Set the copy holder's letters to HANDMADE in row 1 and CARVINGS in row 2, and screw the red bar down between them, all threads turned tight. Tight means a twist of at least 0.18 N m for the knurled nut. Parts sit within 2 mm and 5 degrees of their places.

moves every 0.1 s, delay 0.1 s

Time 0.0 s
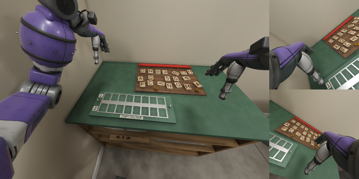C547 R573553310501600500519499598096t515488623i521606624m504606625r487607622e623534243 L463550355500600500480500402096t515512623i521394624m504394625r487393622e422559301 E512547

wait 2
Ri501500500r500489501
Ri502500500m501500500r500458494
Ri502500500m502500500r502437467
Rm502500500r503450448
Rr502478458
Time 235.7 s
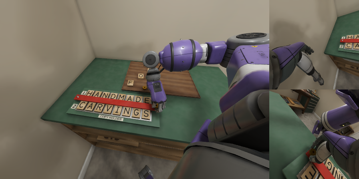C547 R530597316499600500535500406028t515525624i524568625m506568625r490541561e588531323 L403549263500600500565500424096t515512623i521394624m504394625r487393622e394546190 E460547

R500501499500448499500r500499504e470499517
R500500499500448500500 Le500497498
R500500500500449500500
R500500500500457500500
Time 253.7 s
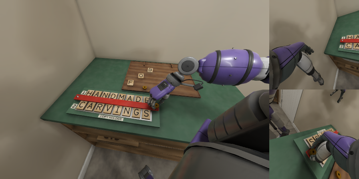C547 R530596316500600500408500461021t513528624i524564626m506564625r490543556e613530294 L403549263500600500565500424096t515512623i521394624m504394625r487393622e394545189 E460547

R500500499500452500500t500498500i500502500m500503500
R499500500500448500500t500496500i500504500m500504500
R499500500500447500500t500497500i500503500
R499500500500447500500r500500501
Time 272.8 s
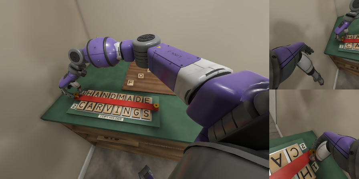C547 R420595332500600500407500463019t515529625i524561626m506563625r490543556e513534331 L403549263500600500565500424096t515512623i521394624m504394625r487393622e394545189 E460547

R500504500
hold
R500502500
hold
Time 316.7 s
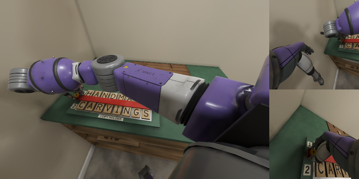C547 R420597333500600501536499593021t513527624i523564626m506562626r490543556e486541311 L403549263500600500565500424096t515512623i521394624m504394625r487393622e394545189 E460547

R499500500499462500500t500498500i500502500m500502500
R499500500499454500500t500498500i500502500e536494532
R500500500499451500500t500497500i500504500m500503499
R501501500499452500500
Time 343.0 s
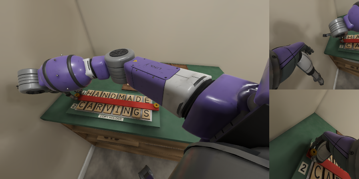C547 R420597332500600500501500600024t508527624i525566625m506566625r490541557e492540317 L403548263500600500565500424096t515512623i521394624m504394625r487393622e394545189 E460547

R500499500499451501500t506498500r500499506
R500500500499451500500r500499506e538494522
R500501500499452500500t503501500r500500504
R500499500499459501500
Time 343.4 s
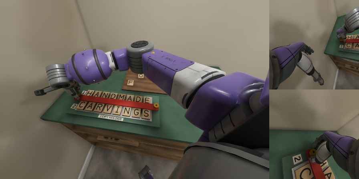C547 R420597332501600500436500577030t513524624i524568625m506569625r490540564e508538328 L403549263500600500565500424096t515512623i521394624m504394625r487393622e394545189 E460547

R500499501500468502500e519497508
R500499501500482501500r500500501
hold
hold
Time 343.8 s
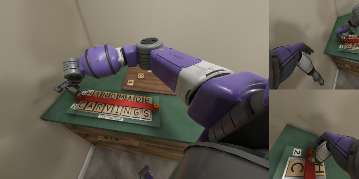C547 R420597332500600501412500547029t515524624i524568625m506569625r490540566e516537332 L403549263500600500565500424096t515512623i521394624m504394625r487393622e394545189 E460547

hold
R500500500500502500500t500502500i500497500m500498500
R500501500500505500500t500504500i500495500m500496500
R500501499500514500500i500495500m500496500
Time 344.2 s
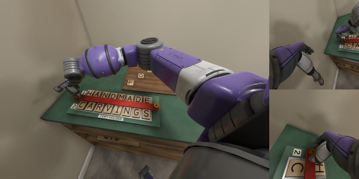C547 R420597332500600500413500548027t515525624i524567625m506568625r490540566e516537332 L403549263500600500565500424096t515512623i521394624m504394625r487393622e394545189 E460547

R500500499500523500500t500499500i500495500m500496500
R500500499500532500500i499500500m500496500
R500500500500537499500m500496500e474502488
R500501500500539499500t501501500i499498499m500501500
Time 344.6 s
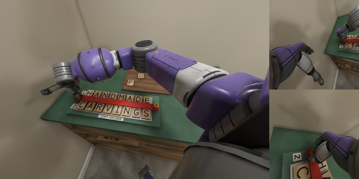C547 R420597332500600500436500577024t514525624i524564626m506563625r490540566e511538330 L403549263500600500565500424096t515512623i521394624m504394625r487393622e394545189 E460547

R500500500500539500500t502511498i499492498m500496498r500500499
R500501499500540500500t503522494i499487497m500491496r500500497e468502480
R500500499500539499500t503528490i498485495m499486494
R500500500501539499500r500500497
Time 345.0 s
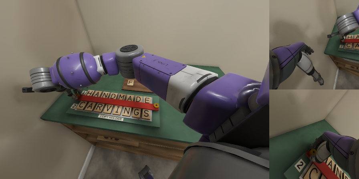C547 R420597332499600500489500599019t513528624i524562625m506563625r490540564e499539323 L403549263500600500565500424096t515512623i521394624m504394625r487393622e394544189 E460547

R501500500500538499500t507526491i497485495r500500497
R501500499500533499500t510526491i497485495
R501500499500526499500t513526491r500500497
R500500499500514500500
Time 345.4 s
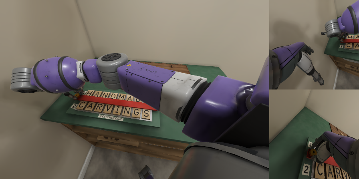C547 R420597332500600500543500590016t507530623i525561626m505561624r490540560e485542310 L403548263500600500565500424096t515512623i521394624m504394625r487393622e394544189 E460547

R499500499500505500500t515525491i496484494r500501497
hold
Rt516525491i496483493r500501498
Rt513519494i497487495m500492497
Rt505506499i499495499m500497499r500500501
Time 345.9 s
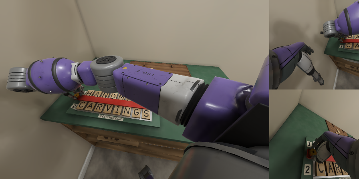C547 R420597332500600500547500588016t507531623i525562626m505560624r490542557e483542308 L403548263500600500565500424096t515512623i521394624m504394625r487393622e394545189 E460547

R499499500t500499500i500501500m500501500
Rt500499500i500501500m500501500
R499498500t501498500i500502500m500501500
R499495500t501498500i499502500m500502500
R499491500t502494500i499506499m500506499r500499501
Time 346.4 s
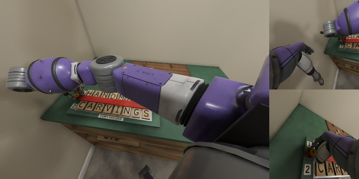C547 R420596332500600500547500588021t507528623i525565626m505563625r490541558e483541308 L403549263500600500565500424096t515512623i521394624m504394625r487393622e394545189 E460547

R500484500500499500500t505491501i499509499m501510500r500499504
R503480500500497500500t506494501i500507499m501509500r500499506e505487509
R508485500500491500500t505498501i500503500m501504501r500500505
R513493499500483500500r500500504
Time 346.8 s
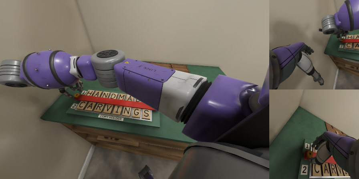C547 R421589332500600500543500590038t512521624i524573625m506573625r490540563e484538310 L403549263500600500565500424096t515512623i521394624m504394625r487393622e394545189 E460547

R520498498500476500500t502501500
R524499497500470500500
R527500496500467500500t501500500e547496532
R527500496499466500500e550493529
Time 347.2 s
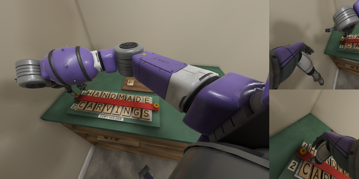C547 R431589331500600501501499600036t515522624i524573625m506573625r490540566e503537326 L403549263500600500565500424096t515512623i521394624m504394625r487393622e394545189 E460547

R527499496499467500500
R527500496499467500500
R527500496499466500500
R527500496500466500500e552495512
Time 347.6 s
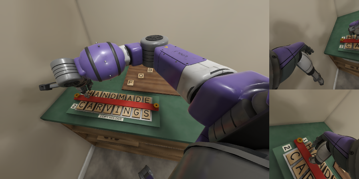C547 R442589329500600500454500589036t515521624i524573625m506573625r490540566e525535335 L403549263500600500565500424096t515512623i521394624m504394625r487393622e394545189 E460547

R527500496500466500500e552494508
R526500496499467500500e551495504
R526500496499467500500e550495501
R527500496499467500500
